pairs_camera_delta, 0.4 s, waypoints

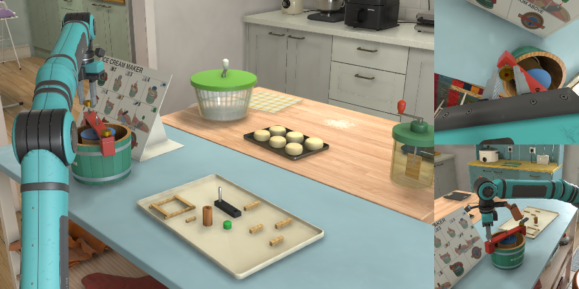R -396 -135 1629, 2 93 38, 98 6 -19, 27. Camera 691, -1 -92 -38

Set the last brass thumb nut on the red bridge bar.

position x=+1 y=+8 z=+4 grip=-27
